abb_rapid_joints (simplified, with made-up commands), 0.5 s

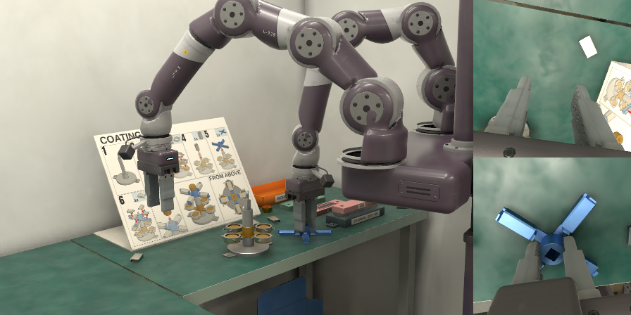R joints -29 22 59 85 -1 13 42, 342 -33 28, 1 0 -100, -20 -98 0, 27. L joints 15 42 15 81 0 42 -118, 511 307 141, -1 -1 -100, 97 -23 0, 46. Torso joints 728. Base. Camera -443 1281 519, 59 -78 -20, -80 -60 -3
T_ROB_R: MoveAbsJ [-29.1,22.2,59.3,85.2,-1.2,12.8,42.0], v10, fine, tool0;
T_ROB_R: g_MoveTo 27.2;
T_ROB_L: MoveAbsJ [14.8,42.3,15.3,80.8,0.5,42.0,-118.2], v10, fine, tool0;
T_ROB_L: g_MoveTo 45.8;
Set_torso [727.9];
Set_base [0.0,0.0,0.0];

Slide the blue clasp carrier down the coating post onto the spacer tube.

T_ROB_R: MoveAbsJ [-29.2,16.6,57.8,89.2,-0.8,15.8,41.7], v80, fine, tool0;
T_ROB_R: g_MoveTo 0.5;
T_ROB_L: MoveAbsJ [14.8,42.2,15.3,80.8,0.5,42.0,-118.2], v10, fine, tool0;
Set_base [0.0,-0.1,0.0];
